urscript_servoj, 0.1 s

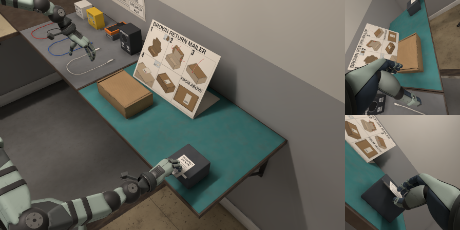R joints 163 111 -7 90 -11 -1 -111, 527 -490 946, 64 1 -77, 77 0 64, 17, tips 13 24 104, 17 53 106, 3 54 105, -11 53 102. L joints 126 31 39 90 28 -24 -72, 561 170 1057, -10 11 -99, -64 75 15, 81, tips 12 10 103, 18 -89 104, 3 -90 105, -11 -90 102. Torso joints 815. Base. Camera 109 -966 1868, 46 53 -72, 76 -65 1
servoj([2.8499, 1.9389, -0.1277, 1.5780, -0.1896, -0.0243, -1.9403]) # right
rq_move(202) # right
set_thumb([0.013, 0.024, 0.104]) # right
set_index([0.017, 0.053, 0.106]) # right
set_middle([0.003, 0.054, 0.105]) # right
set_ring([-0.011, 0.053, 0.102]) # right
servoj([2.1937, 0.5441, 0.6867, 1.5713, 0.4920, -0.4211, -1.2483]) # left
rq_move(0) # left
set_thumb([0.012, 0.010, 0.103]) # left
set_index([0.018, -0.089, 0.104]) # left
set_middle([0.003, -0.090, 0.105]) # left
set_ring([-0.011, -0.090, 0.102]) # left
set_torso([0.815])
set_base([0.000, 0.000, 0.0000])

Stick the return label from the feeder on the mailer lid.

servoj([2.8277, 1.9333, -0.1178, 1.5851, -0.2044, -0.0266, -1.9387]) # right
rq_move(227) # right
set_thumb([0.013, 0.028, 0.104]) # right
set_index([0.017, 0.047, 0.106]) # right
set_middle([0.003, 0.049, 0.105]) # right
set_ring([-0.011, 0.047, 0.102]) # right
set_index([0.018, -0.088, 0.105]) # left
set_middle([0.004, -0.090, 0.105]) # left
set_base([0.000, 0.000, -0.0002])
